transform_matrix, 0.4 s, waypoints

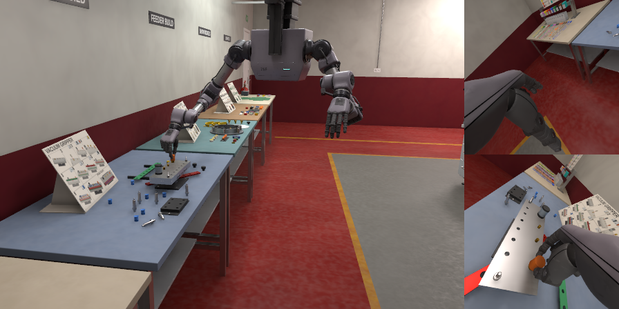R 366 -458 116, -1 1 -100, 100 1 -1, 8, tips 13 30 124, 22 63 125, 5 44 66, -12 41 59, -27 38 54. L 498 376 336, 0 0 -100, -100 0 0, 96, tips 15 12 123, 26 -105 124, 5 -106 125, -16 -106 122, -40 -102 103. Base. Camera 2029 629 615, -89 -40 -24, -41 91 1
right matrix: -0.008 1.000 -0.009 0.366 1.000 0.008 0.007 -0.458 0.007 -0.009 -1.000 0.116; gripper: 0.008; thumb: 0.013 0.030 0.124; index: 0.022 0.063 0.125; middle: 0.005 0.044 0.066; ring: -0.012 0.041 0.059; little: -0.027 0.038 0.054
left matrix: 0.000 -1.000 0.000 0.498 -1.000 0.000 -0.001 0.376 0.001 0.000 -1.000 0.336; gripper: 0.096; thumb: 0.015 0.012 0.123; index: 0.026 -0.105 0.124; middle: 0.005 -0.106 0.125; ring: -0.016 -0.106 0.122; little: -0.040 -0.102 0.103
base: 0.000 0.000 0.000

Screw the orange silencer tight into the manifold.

right matrix: 0.777 0.630 -0.003 0.363 0.630 -0.777 0.004 -0.458 0.001 -0.005 -1.000 0.117; gripper: 0.000; thumb: 0.017 0.048 0.117; index: 0.020 0.043 0.117; middle: 0.005 0.044 0.063; ring: -0.011 0.041 0.057; little: -0.027 0.038 0.053
left matrix: 0.000 -1.000 0.000 0.498 -1.000 0.000 0.000 0.375 0.000 0.000 -1.000 0.336
